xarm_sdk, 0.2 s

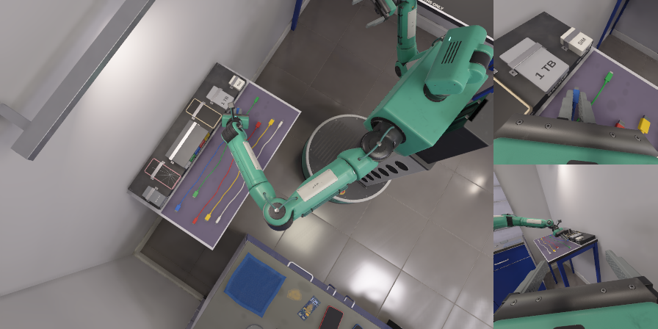R 440 -225 1055, 40 92 -7, 92 -40 -2, 110. L 588 396 892, 41 -56 -72, -80 -59 0, 12. Base. Camera 243 712 2238, 11 -12 -99, -75 -66 -1
right.set_servo_cartesian([440.0, -224.7, 1055.0, -165.9, -85.8, 52.5])
right.set_gripper_position(850)
left.set_servo_cartesian([588.3, 395.8, 891.8, 180.0, -43.7, -53.6])
left.set_gripper_position(91)
base.move(0.0, 0.0, 0.0)

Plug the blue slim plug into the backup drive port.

right.set_servo_cartesian([440.1, -224.7, 1054.8, -165.8, -85.9, 52.4])
left.set_servo_cartesian([587.2, 393.6, 895.1, 180.3, -43.7, -45.3])
left.set_gripper_position(0)
base.move(0.0, 0.2, 0.0)
